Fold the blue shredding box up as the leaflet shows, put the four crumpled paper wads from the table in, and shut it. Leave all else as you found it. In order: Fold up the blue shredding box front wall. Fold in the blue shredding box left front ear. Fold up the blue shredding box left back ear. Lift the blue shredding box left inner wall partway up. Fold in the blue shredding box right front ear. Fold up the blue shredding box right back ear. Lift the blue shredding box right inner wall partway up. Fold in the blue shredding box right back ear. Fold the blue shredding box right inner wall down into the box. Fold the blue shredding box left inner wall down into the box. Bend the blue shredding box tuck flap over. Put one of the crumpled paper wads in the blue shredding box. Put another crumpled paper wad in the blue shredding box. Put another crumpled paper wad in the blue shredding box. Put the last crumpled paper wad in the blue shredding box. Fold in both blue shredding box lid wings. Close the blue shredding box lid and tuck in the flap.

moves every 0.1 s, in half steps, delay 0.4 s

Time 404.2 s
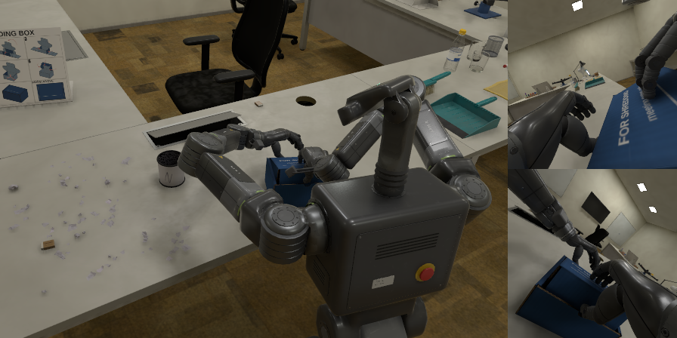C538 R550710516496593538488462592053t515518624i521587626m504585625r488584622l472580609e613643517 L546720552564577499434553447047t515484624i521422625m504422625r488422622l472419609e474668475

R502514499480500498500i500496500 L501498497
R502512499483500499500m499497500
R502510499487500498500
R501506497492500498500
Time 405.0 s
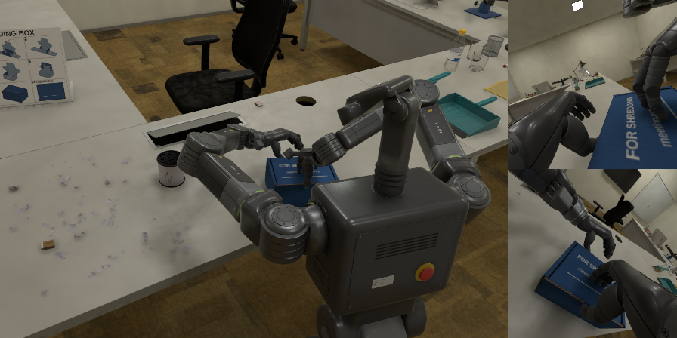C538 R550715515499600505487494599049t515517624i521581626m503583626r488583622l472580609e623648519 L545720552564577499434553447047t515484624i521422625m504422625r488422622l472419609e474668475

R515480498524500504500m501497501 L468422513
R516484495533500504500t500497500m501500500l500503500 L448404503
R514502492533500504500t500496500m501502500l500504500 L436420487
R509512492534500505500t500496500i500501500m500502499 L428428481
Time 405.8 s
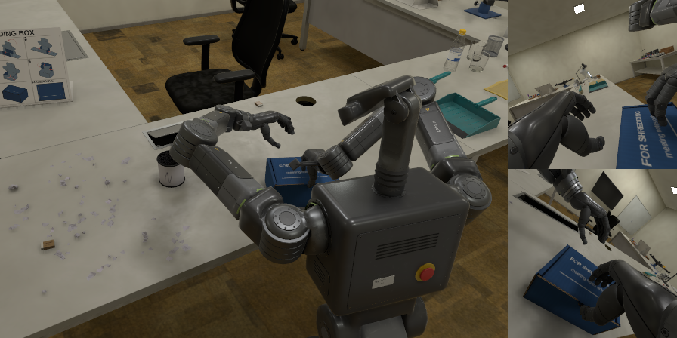C538 R553713515496596527488473596051t515515624i521581626m504581626r488583622l472583609e620645518 L534702552564577499434553447047t515484624i521422625m504422625r488422622l472419609e471658471

R509512495531500505500e431492474 L426460451484478500500
R505508511520500502500 L430472447480474498500e448484422
R500500531e508496502 L432476446480472498500e449496416
R499500540 L435482446478470499500e457498414
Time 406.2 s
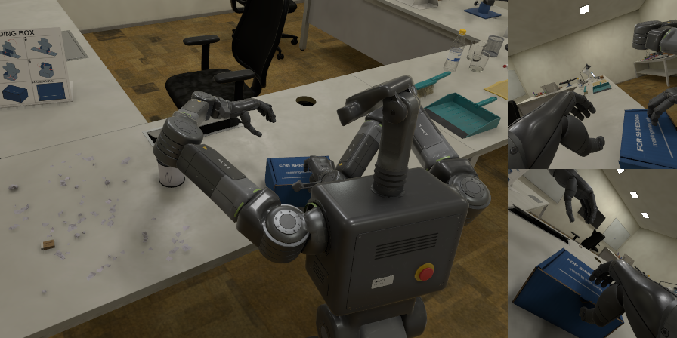C538 R555716514493586550489450586054t515513624i521582626m504582625r488583622l472584609e609648517 L517689546564577499437552442047t515484624i521422625m504422625r488422622l472419609e463650462

R499500540 L438480449478472499500e465498416
R498498539 L437482447478472499500e469506418
R497496537 L438480449481474500500e477502423
R497496537e511482498 L463486466488482500500e486502454
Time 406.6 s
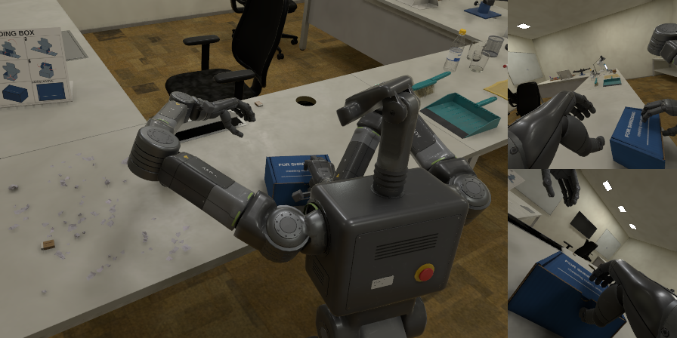C538 R555717518492580560489440579055t515512624i521582626m504582625r488583622l472584609e602647514 L501683535565576502451543424047t515484624i521422625m504422625r488422622l472419609e453646445

R498494532e510478497 Le496502486
R507478503490500499500e521470496
R517456471477500497500e542454493 L503498501
R530432456470500497500
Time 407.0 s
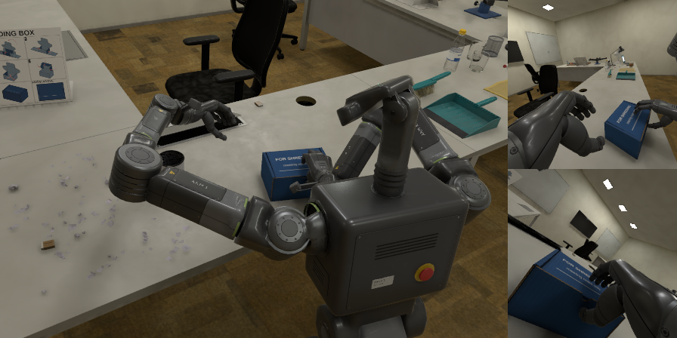C538 R554718526492580559489440579055t515512624i521582626m504582625r488583622l472584609e607645516 L488680525565576504468532411047t515484624i521422625m504422625r488422622l472419609e446646428

R542414458470500497500
R550408463470500497500e606436478
R552408466469500495500e608442470
R550410467471500494500e605450464
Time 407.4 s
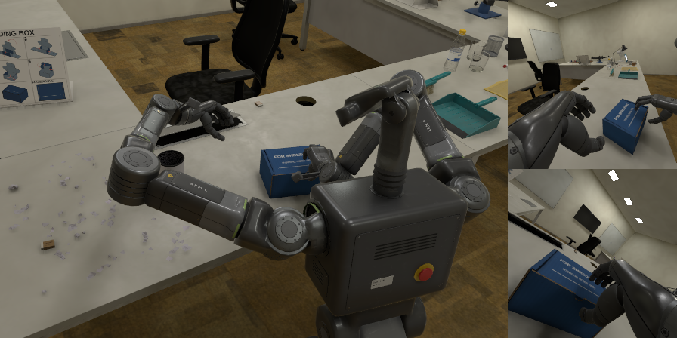C538 R555712525493586551489449585055t515512624i521582626m504582625r488583622l472584609e612638515 L488680525565576504469531410047t515484624i521422625m504422625r488422622l472419609e445646425

R547416469472500496500e595466463
R530446480482500497500e558482476
Re521494492
R502498499
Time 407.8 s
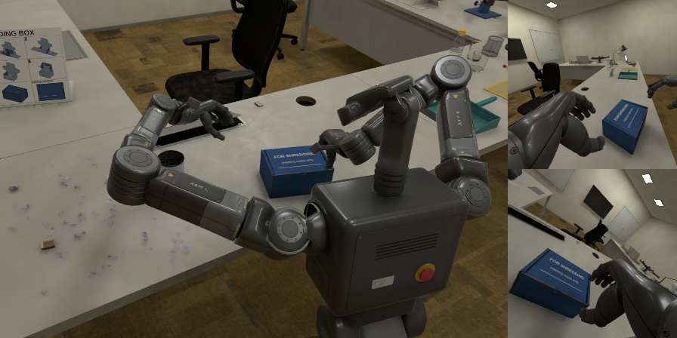C538 R565693517496595531488469594055t515512624i521582626m504582625r488583622l472584609e633625510 L488680525565576504469531410047t515484624i521422625m504422625r488422622l472419609e445646425

R500498500500500500500
hold
L503496498500500500500
hold
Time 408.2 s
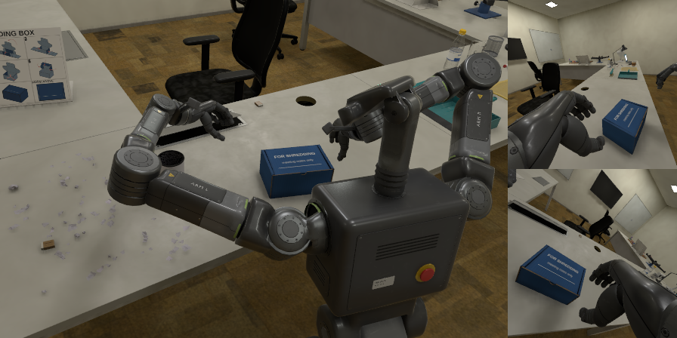C538 R570685513497598521487479597055t515512624i521582626m504582625r488583622l472584609e646620505 L488680525565576504469531410047t515484624i521422625m504422625r488422622l472419609e445646425

R504500500
R504500500
hold
hold
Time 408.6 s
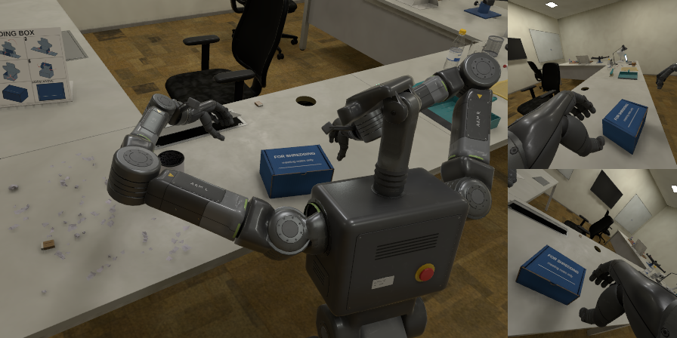C538 R570684513497598521487479597055t515512624i521582626m504582625r488583622l472584609e646620505 L488680525565576504469531410047t515484624i521422625m504422625r488422622l472419609e445646425

hold
hold
hold
hold
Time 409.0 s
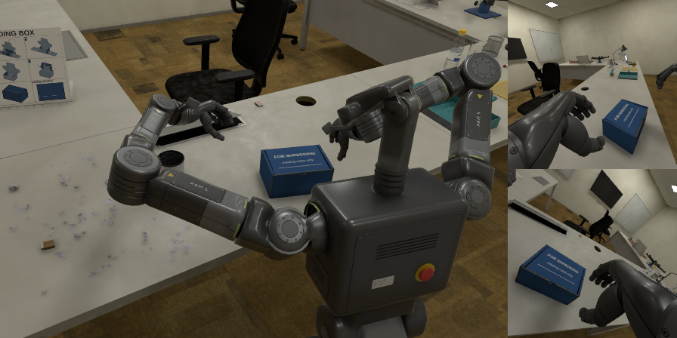C538 R570685513497598521487479597055t515512624i521582626m504582625r488583622l472584609e646620505 L488680525565576504469531410047t515484624i521422625m504422625r488422622l472419609e445646425

hold
hold
hold
hold
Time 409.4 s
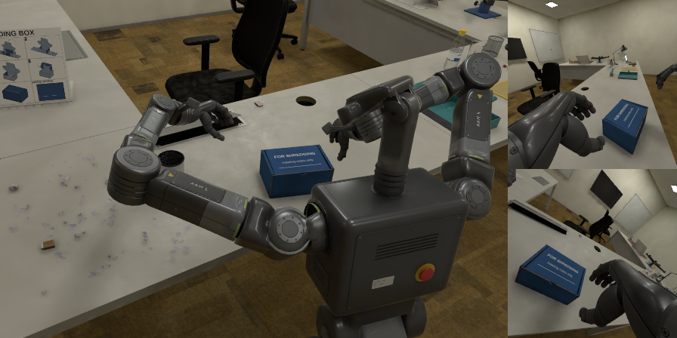C538 R570685513497598521487479597055t515512624i521582626m504582625r488583622l472584609e646620505 L488680525565576504469531410047t515484624i521422625m504422625r488422622l472419609e445646425

hold
hold
hold
hold
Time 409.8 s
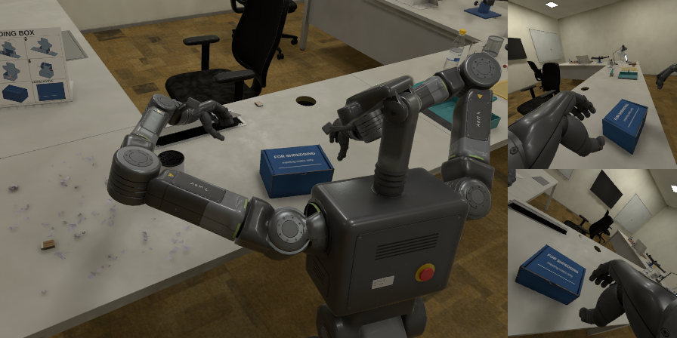C538 R570685513497598521487479597055t515512624i521582626m504582625r488583622l472584609e646620505 L488680525565576504469531410047t515484624i521422625m504422625r488422622l472419609e445646425

done
